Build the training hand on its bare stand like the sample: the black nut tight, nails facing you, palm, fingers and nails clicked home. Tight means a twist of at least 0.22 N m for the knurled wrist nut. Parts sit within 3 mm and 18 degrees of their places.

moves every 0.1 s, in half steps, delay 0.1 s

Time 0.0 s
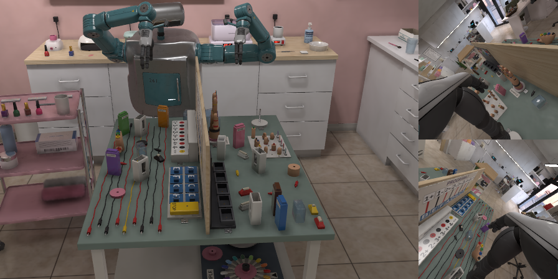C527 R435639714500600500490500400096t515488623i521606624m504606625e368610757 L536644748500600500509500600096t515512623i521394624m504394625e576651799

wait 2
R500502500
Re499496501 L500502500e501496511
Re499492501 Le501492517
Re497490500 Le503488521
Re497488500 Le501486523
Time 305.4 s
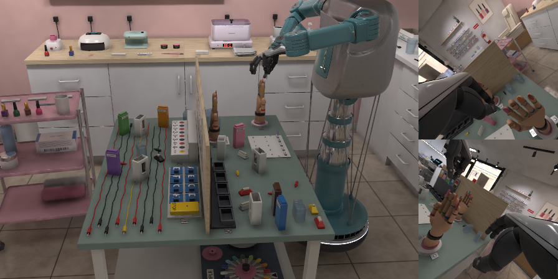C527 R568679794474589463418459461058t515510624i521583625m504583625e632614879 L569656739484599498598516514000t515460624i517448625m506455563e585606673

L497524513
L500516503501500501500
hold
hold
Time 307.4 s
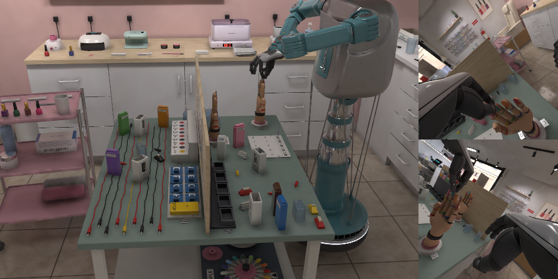C527 R568679794474589463418459461058t515510624i521583625m504583625e632614879 L567665745488599501598512516000t515460624i517448625m506455563e585612677

L500502500500500497500t503488496
hold
hold
Lt503485494i502515494
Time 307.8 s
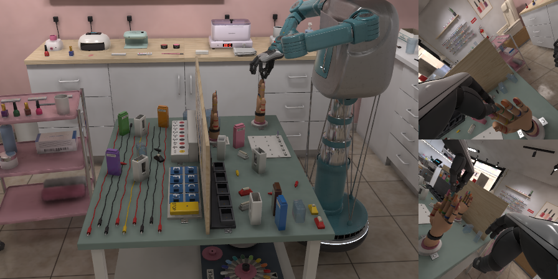C527 R568679794474589463418459461058t515510624i521583625m504583625e632614879 L567666745489599501598510516000t515460624i517448625m506455563e585611677

Lt504477490i504523489
L499504499t504475488i505525487
L500508497i505526487
L501512499
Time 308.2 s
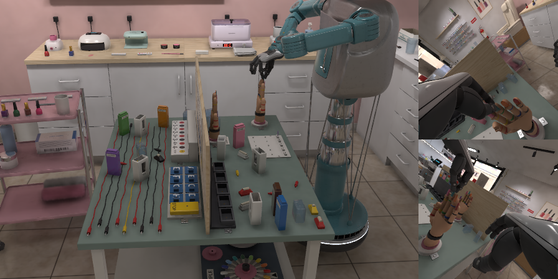C527 R568679794474589463418459461058t515510624i521583625m504583625e632614879 L567666745489599501598510516000t515459624i517449625m506455563e585611677

L501516499t505476489
L500520497e500504503
L501522496e500504500
Lt503476489i505527486
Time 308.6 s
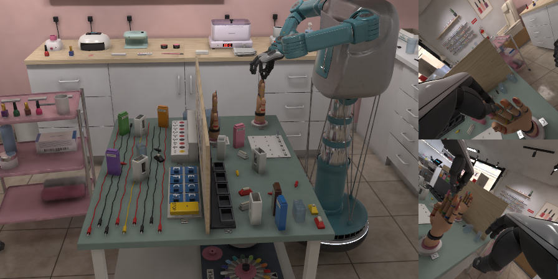C527 R568679794474589463418459461058t515510624i521583625m504583625e632614879 L567666745489599501598511516000t516459623i517449625m506455563e585612677

hold
hold
L500512497t501488495i502514494
L500506497t501500500i501500500
L499506499t500501500i500499500
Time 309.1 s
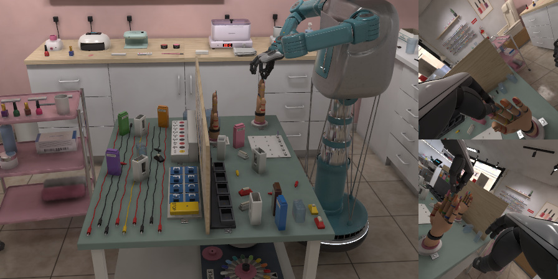C527 R568679794474589463418459461058t515510624i521583625m504583625e632615879 L567666745489599501598511516000t515460623i517448625m506455563e585611677

L499502499t500501500i500498500
L501488499t500501500i500498500
L502474494t501502500i500498500
L508480475t500507500i499493500m500500502
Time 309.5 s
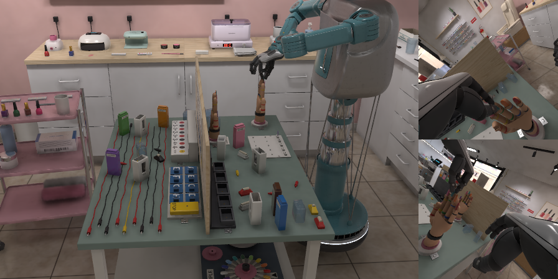C527 R568679794474589463418459461058t515510624i521583625m504583625e632615879 L567666745490599501598510516000t515462624i517446626m506455563e585611677

L517498454t500506501m500501507
L524528436500502497500t500503501m500500505e517504438
L528552426498504496500t500501500m500500503e525514429
L529566425500504494500m500500502e532522427
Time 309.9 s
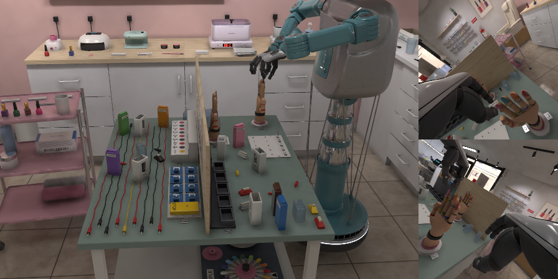C527 R568679794474589463418459461058t515510624i521583625m504583625e632614879 L570665736490599501598510516005t515468625i516439626m506456568e587610668

L531570426500506494500m500500502e538524424
L528570426500506494500m500500502e542520428
L528572426500506494500m500500502e545518433
L526576432498506493500m500500502
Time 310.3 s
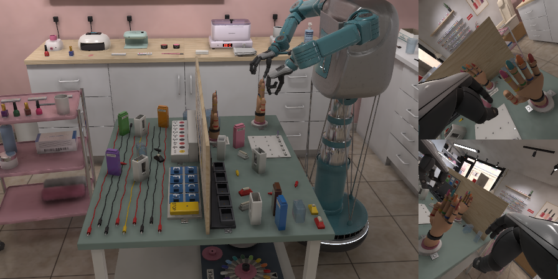C527 R568679794474589463418459461058t515510624i521583625m504583625e632614879 L576679721494600501599506512005t515468624i516439626m507456570e595615653

L525582439498506493500m500500502
L518590452500506494500m500500502e535528469
L512594465498504496500e523532489
L506588481498504496500m500500501e513536503
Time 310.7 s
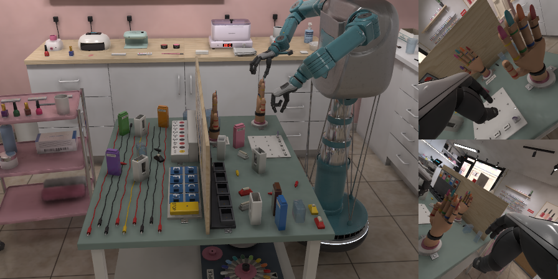C527 R568679794474589463418459461058t515510624i521583625m504583625e632614879 L581699707498600500600502507005t515468624i516439626m507456573e604621642

L504578493e508534512
L501562499500502497500
L500544500
L500524500
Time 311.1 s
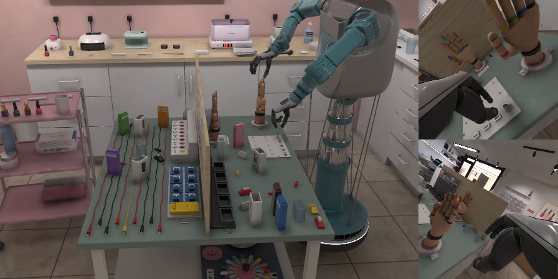C527 R568679794474589463418459461058t515510624i521583625m504583625e632614879 L582713705501600499600499505005t515468624i516439626m507456574e605626644

hold
hold
hold
L497506513501502501500
L494512524
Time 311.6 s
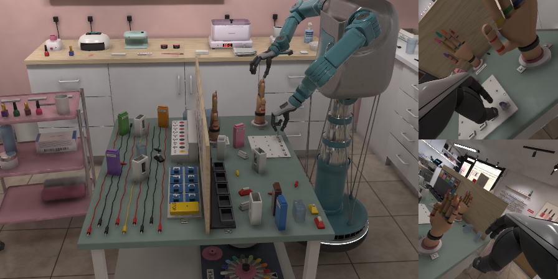C527 R568679794474589463418459461058t515510624i521583625m504583625e632614879 L582716705501600499600499505005t515468624i516439626m507456574e606628645

L497518521501502501500
L499516513
L500512503
L499504501
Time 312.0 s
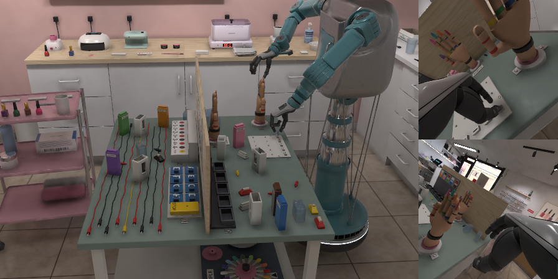C527 R568679794474589463418459461058t515510624i521583625m504583625e632614879 L582719709500600500600500504005t515468624i516439626m507456574e605631648

hold
hold
hold
Lt500496500i500506500
hold
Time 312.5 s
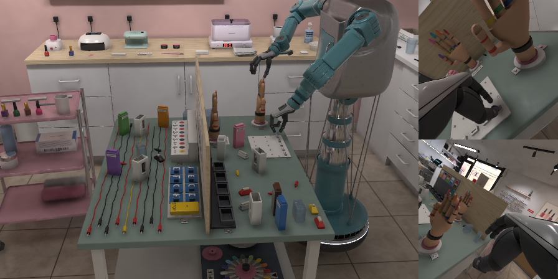C527 R568679794474589463418459461058t515510624i521583625m504583625e632614879 L581720709500600500600500504005t515468624i516439626m507456574e605632649

Lt500496500i501507499
Lt500496500i501507499
hold
Lt500496500
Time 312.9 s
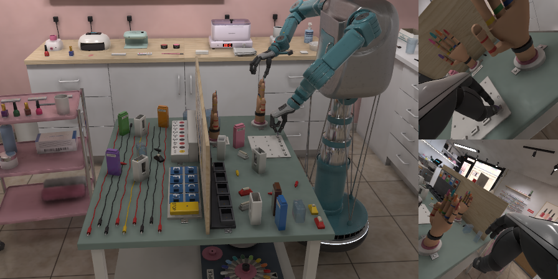C527 R568679794474589463418459461058t515510624i521583625m504583625e632614879 L581719709500600500600500504000t515463624i516447625m507456574e605632649

L500492500t500498499
L499478501t500493497i501507497m500500498e491486498
L495458509500498503500t501489496i502512495m500500497e486478498
L491442516t501488496m500500497
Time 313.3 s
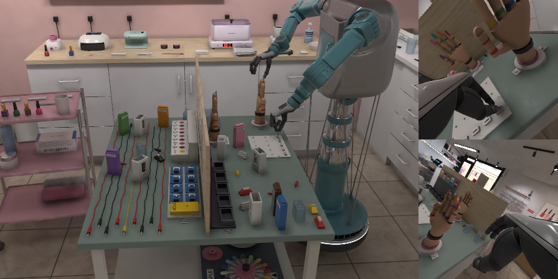C527 R568679794474589463418459461058t515510624i521583625m504583625e632614879 L581717710500600500600500504000t515462624i517448625m507456573e604630648

L485428526500498506500m500500497
L480418535498496509500m500500497e474474517
L477412541499494510500t502489496i502511495m500500497e468474530
L476410545498492511500m500500497e467474535
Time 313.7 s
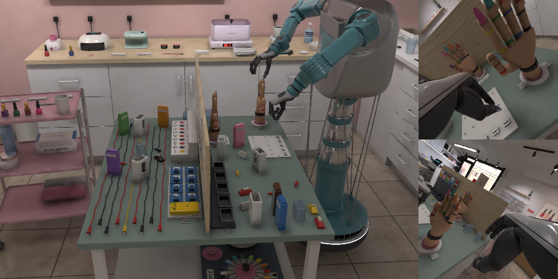C527 R568679794474589463418459461058t515510624i521583625m504583625e632614879 L578703714496600500600504506000t515461624i517449625m507456569e601625650

L476410545498492511500e468476539
L474410544498492511500i502511496m500500497e467472540
L476418543499494510500e470474540
L474430541498496509500m500500497e473476543
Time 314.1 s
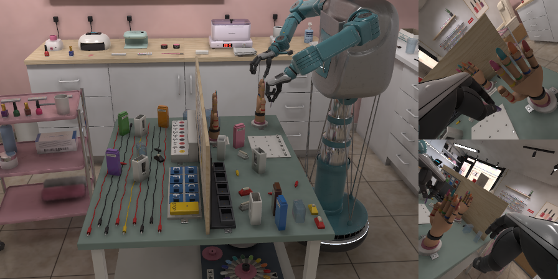C527 R568679794474589463418459461058t515510624i521583625m504583625e632614879 L573684724488599499599512511000t515461624i517449625m507456566e594620657

L481460534499496507500e481486537
L488500519
L493520507
hold
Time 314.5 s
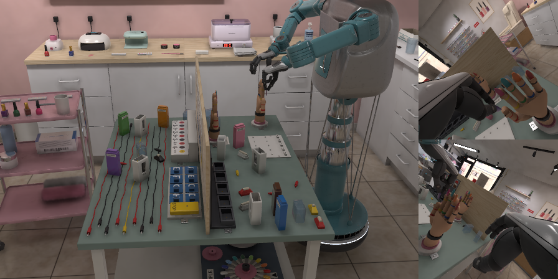C527 R568679794474589463418459461058t515510624i521583625m504583625e632614879 L569675730483599498597517514000t515461624i517449625m507456563e590617664

hold
hold
hold
L500502500501500499500
L500504500503500497500
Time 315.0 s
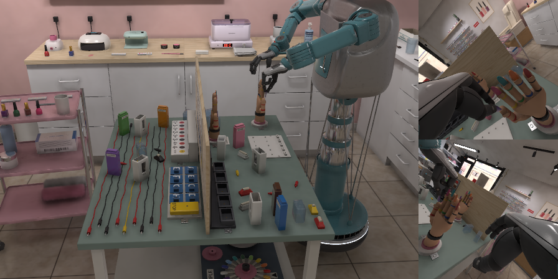C527 R568679794474589463418459461058t515510624i521583625m504583625e632614879 L569677731483599498598517514000t515461624i517449625m507456563e590618665

L499506499508500494500
L497508497511502491500
L498510496511502491500
L497510497509500492500
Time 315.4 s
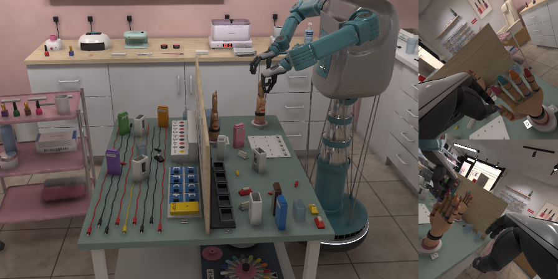C527 R568679794474589463418459461058t515510624i521583625m504583625e632614879 L568679731488599503598511514000t515461624i517449625m507456563e591618662

L496510499507500495500
L496510499503500500500
L496512499
L497512500
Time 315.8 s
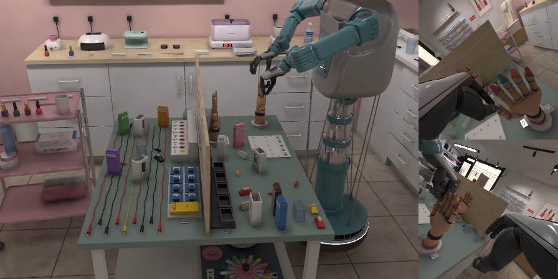C527 R568679794474589463418459461058t515510624i521583625m504583625e632614879 L568681730490599507599509515000t515461624i517449625m507456563e593619659

L497510500501500499500
L499510499501500496500
L499508499500500494500
L497506500499500492500
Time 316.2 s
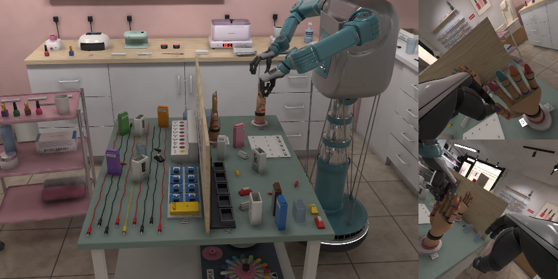C527 R568679794474589463418459461058t515510624i521583625m504583625e632614879 L567683730492599508599507515000t515461624i517449625m507456563e593620659

L497506500499500492500
L497506500501500493500
L499506499
hold
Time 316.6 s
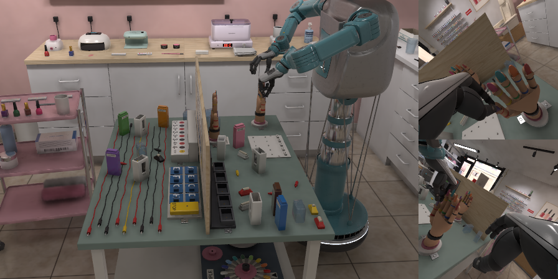C527 R568679794474589463418459461058t515510624i521583625m504583625e632614879 L567683731497600508599502515000t515461624i517449625m507456563e593620659

hold
hold
L499502499
L499496499
L499488499
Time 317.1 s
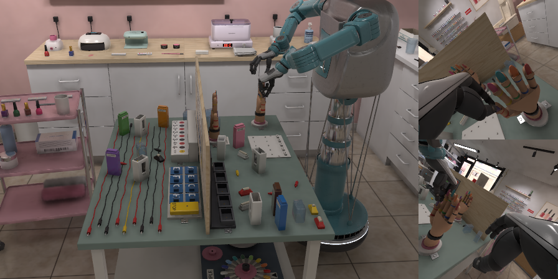C527 R568679794474589463418459461058t515510624i521583625m504583625e632614879 L567683731497600508599502515000t515461624i517449625m507456563e593619659

L500482500e494484500
L500480500
L500484500
L500490500
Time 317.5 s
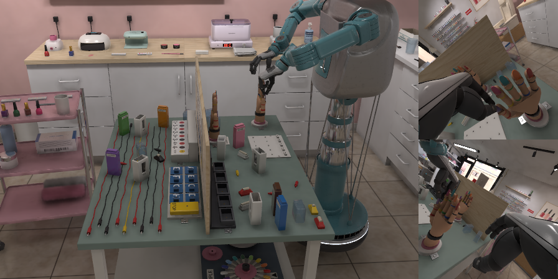C527 R568679794474589463418459461058t515510624i521583625m504583625e632614879 L567680730497600508599502515000t515461624i517449625m507456563e592617659

L500496500
hold
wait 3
L503500500497500503500
L504502501496500507500t503489496m500499500
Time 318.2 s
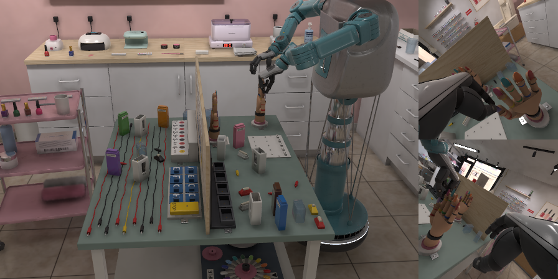C527 R568679794474589463418459461058t515510624i521583625m504583625e632614879 L567679730497600508599502515000t515461624i517449625m507456563e592616658

L506504502497500513500
L509504502495500517500
L509502502494500519500
L506504502494500516500
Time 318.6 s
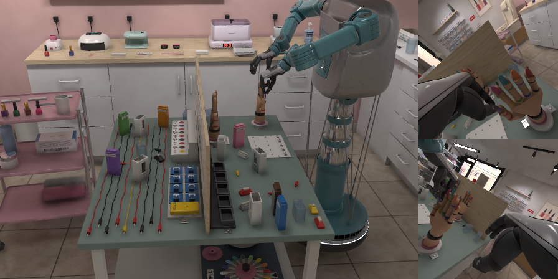C527 R568679794474589463418459461058t515510624i521583625m504583625e632614879 L568680731489599505598510515000t516461624i517449625m507455563e592618660

L501508501495500512500
L500512500
L499512499500500503500
L496512499
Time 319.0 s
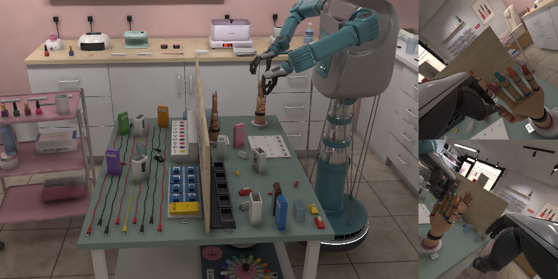C527 R568679794474589463418459461058t515510624i521583625m504583625e632614879 L568681731480598502597519514000t516461624i517449625m507455563e592621663

L496510499500500500500
L497510500500500494500
L497508500499500492500e497494500
L497506500501500490500e497492500
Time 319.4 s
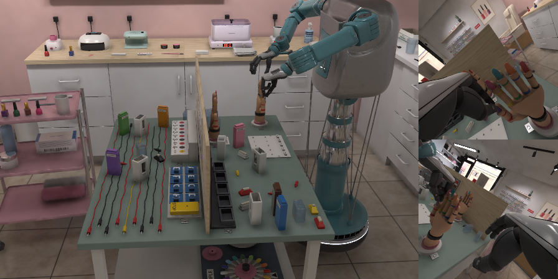C527 R568679794474589463418459461058t515510624i521583625m504583625e632614879 L568683731482598502597517514000t516461624i517449625m507455563e592621663

L499506499
L499508499500500494500
hold
L501500499499500501500
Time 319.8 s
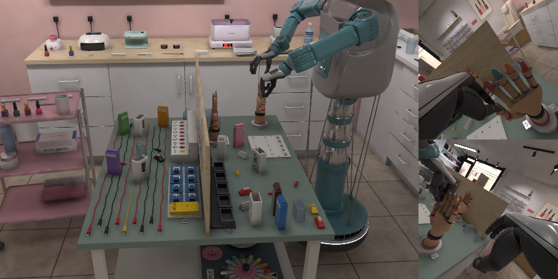C527 R568679794474589463418459461058t515510624i521583625m504583625e632614879 L568684731486599502598514514000t516461623i517449625m507455563e592620663

hold
hold
L500502500
hold
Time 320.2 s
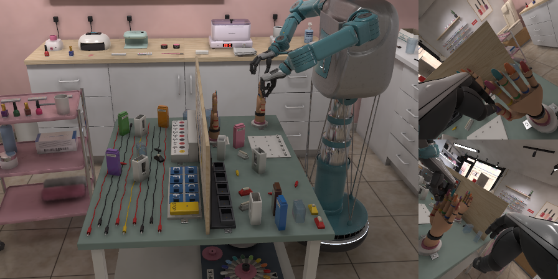C527 R568679794474589463418459461058t515510624i521583625m504583625e632614879 L568683731485599502598514514000t516461623i517449625m507455563e592620663

hold
L501498499
L501492499
L500486500
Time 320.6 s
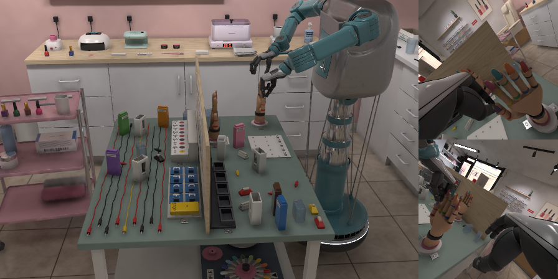C527 R568679794474589463418459461058t515510624i521583625m504583625e632614879 L568683731485599502598514514000t516461623i517449625m507455563e592620663

L500482500
L500482500
L500484500
L500490500
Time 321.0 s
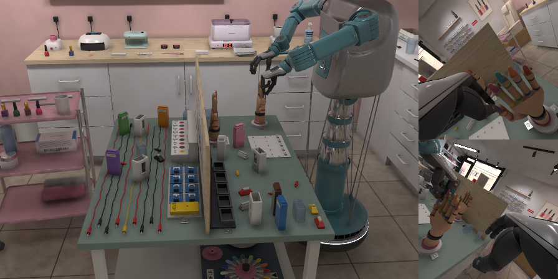C527 R568679794474589463418459461058t515510624i521583625m504583625e632614879 L568680731485599502598514514000t516461623i517449625m507455563e591619662

hold
L500498500
hold
hold
hold
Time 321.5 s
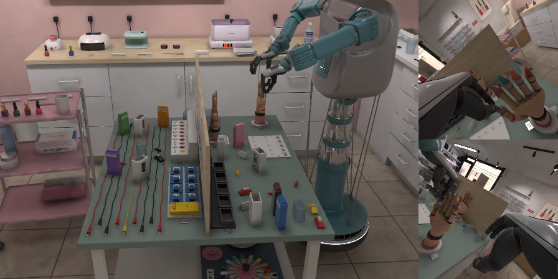C527 R568679794474589463418459461058t515510624i521583625m504583625e632614879 L568679730485599502598514514000t516461623i517449625m507455563e591618662

L501500501502498504500
L504502501502498507500
L509504502502500513500
L507506501502500513500
L503508500502500510500
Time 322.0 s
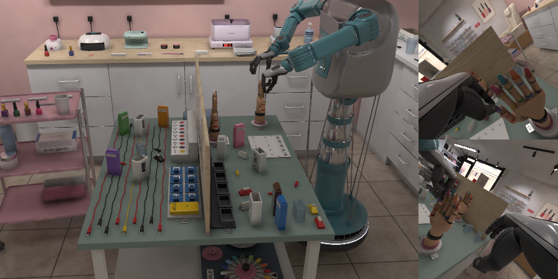C527 R568679794474589463418459461058t515510624i521583625m504583625e632614879 L569679731479598503597520515000t516461623i517449625m507455563e592621663

L500510500
L497512500
L497512500
L497510500500500497500
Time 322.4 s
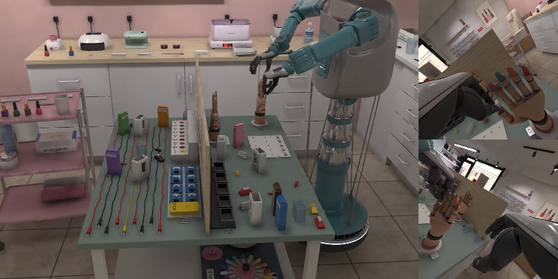C527 R568679794474589463418459461058t515510624i521583625m504583625e632614879 L568681731476597504596523515000t516461623i517449625m507455563e592622663

L497510500501500496500e499496501
L497508500501500493500
L497506500501500490500
L497506500499500492500
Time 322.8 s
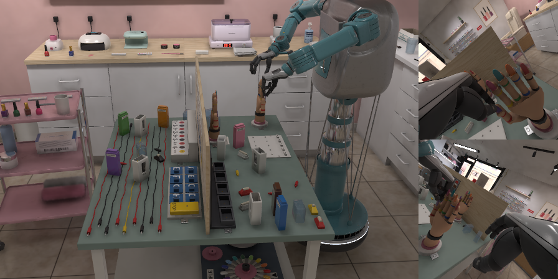C527 R568679794474589463418459461058t515510624i521583625m504583625e632614879 L568682731479598504597520515000t516461623i517449625m507455563e592621663

Lt502490497i502512495
L500506500
L500500500500500500500
hold
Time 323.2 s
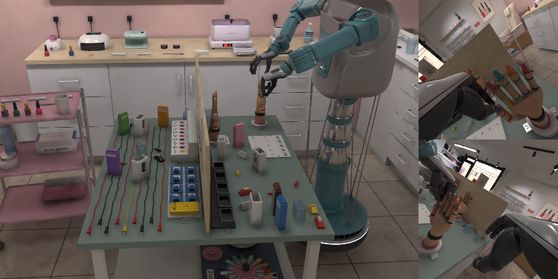C527 R568679794474589463418459461058t515510624i521583625m504583625e632614879 L568682731482598504597517515000t516461624i517449625m507455563e592621662

L500502500
hold
hold
hold
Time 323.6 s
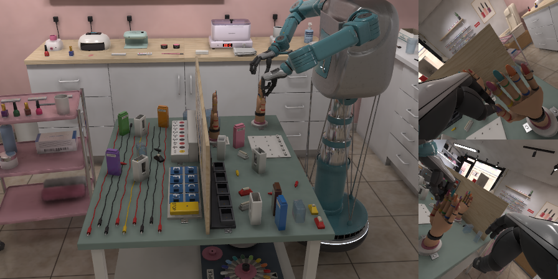C527 R568679794474589463418459461058t515510624i521583625m504583625e632614879 L568682731482598504597517515000t516461624i517449625m507455563e592621662

hold
L503504500
L503506500
L500506500
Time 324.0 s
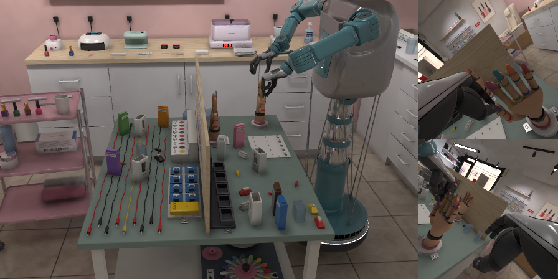C527 R568679794474589463418459461058t515510624i521583625m504583625e632614879 L568682731482598504597517515000t516461624i517449625m507455563e592621662

L500508500
L500508500
L500510500
hold
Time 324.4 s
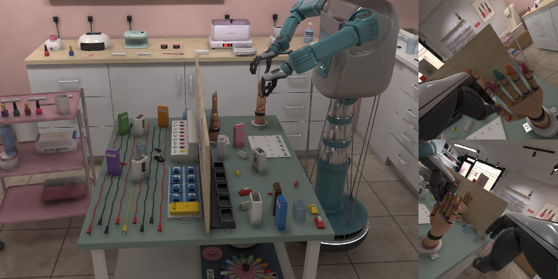C527 R568679794474589463418459461058t515510624i521583625m504583625e632614879 L568683731482598504597518515000t516461624i517449625m507455563e592621662

hold
L500500500500500500500
hold
hold
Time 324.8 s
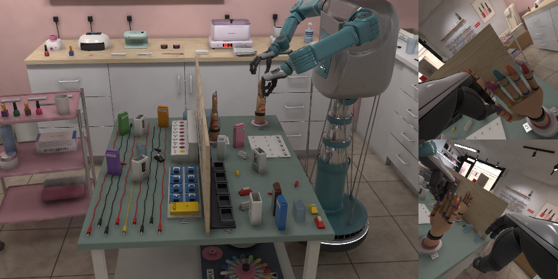C527 R568679794474589463418459461058t515510624i521583625m504583625e632614879 L568682731482598504597517515000t516461624i517449625m507455563e592621662

hold
hold
hold
L501498501
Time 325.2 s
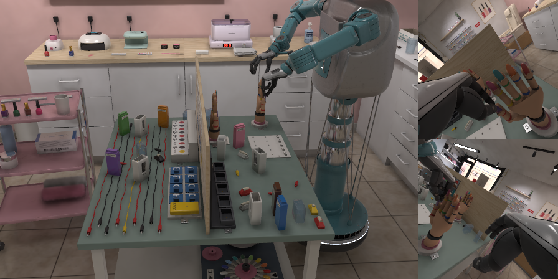C527 R568679794474589463418459461058t515510624i521583625m504583625e632614879 L568682731482598504597518515000t516461624i517449625m507455563e592621662

L501492501
L500486500
L500482500
L500482500
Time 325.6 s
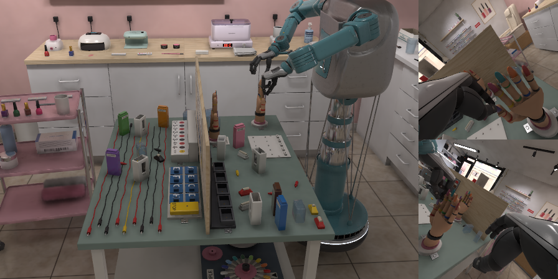C527 R568679794474589463418459461058t515510624i521583625m504583625e632614879 L568680731482598504597518515000t516461624i517449625m507455563e592621662

L500484500
hold
hold
L500500500
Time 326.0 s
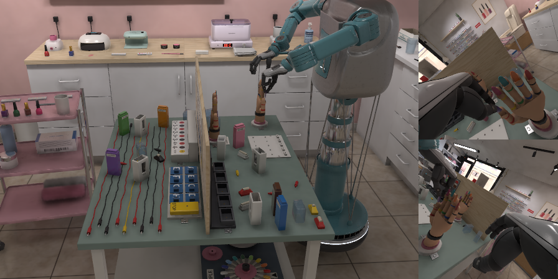C527 R568679794474589463418459461058t515510624i521583625m504583625e632614879 L568678731482598504597518515000t516461624i517449625m507455563e592619662

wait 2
L500504500497500500500
L500508500496500499500
L499510501496500499500
L499510501496500499500
L500508500
